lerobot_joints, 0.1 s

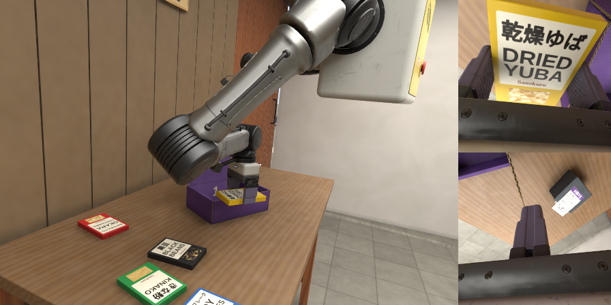R joints 88 42 -97 119 72 -85 7, 472 -166 357, 20 -7 -98, 93 -30 21, 0. L joints 33 34 -81 121 38 -92 145, 287 99 127, 0 0 -100, 89 -45 0, 84. Torso joints 504. Base. Camera -136 803 424, 55 -81 -21, -82 -57 8
{"right_j1.pos": 87.8, "right_j2.pos": 42.2, "right_j3.pos": -97.1, "right_j4.pos": 119.4, "right_j5.pos": 72.0, "right_j6.pos": -84.7, "right_j7.pos": 6.8, "right_grip.pos": 0, "left_j1.pos": 33.4, "left_j2.pos": 34.2, "left_j3.pos": -80.9, "left_j4.pos": 121.3, "left_j5.pos": 38.2, "left_j6.pos": -92.3, "left_j7.pos": 145.3, "left_grip.pos": 89, "t1.pos": 504.3, "forward.pos": 0.0, "left.pos": 0.0, "turn_left.pos": 0.0}

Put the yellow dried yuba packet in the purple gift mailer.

{"right_j1.pos": 87.7, "right_j2.pos": 42.3, "right_j3.pos": -97.1, "right_j4.pos": 119.5, "right_j5.pos": 72.0, "right_j6.pos": -84.7, "right_j7.pos": 6.8, "right_grip.pos": 0, "left_j1.pos": 36.2, "left_j2.pos": 28.0, "left_j3.pos": -78.3, "left_j4.pos": 113.0, "left_j5.pos": 41.2, "left_j6.pos": -92.9, "left_j7.pos": 144.7, "left_grip.pos": 86, "t1.pos": 504.6, "forward.pos": 0.1, "left.pos": 0.0, "turn_left.pos": 0.0}
